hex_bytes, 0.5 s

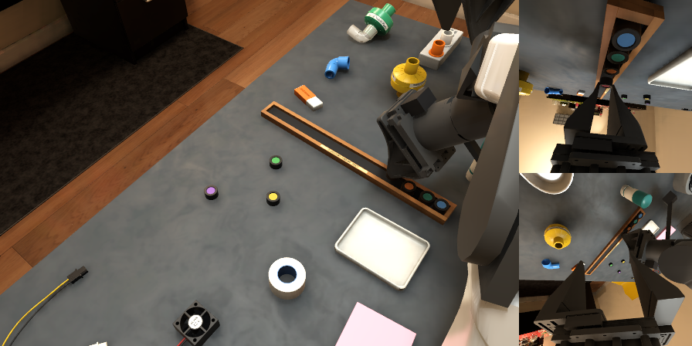R 269 348 528, -27 91 -32, 16 -29 -94, 75. L 183 493 397, -46 78 43, -68 0 -73, 20. Camera 531, -4 78 63, 100 5 0

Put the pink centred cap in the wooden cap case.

80080080080080080000084380F8487D081881CC74
